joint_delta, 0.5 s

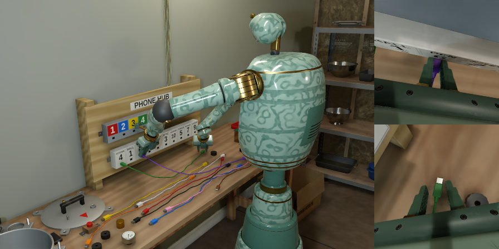R joints 71 -3 -133 51 -140 74 -69, 530 -133 24, 38 -43 -82, -75 -66 -1, 35. L joints 73 47 -102 85 60 -51 75, 569 303 132, 52 0 -86, 1 -100 0, 14. Torso joints 449. Base. Camera -653 1361 818, 62 -72 -32, -76 -65 -2

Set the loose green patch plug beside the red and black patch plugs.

R488495500482499491500500 L499499499498502502498486 B500500500
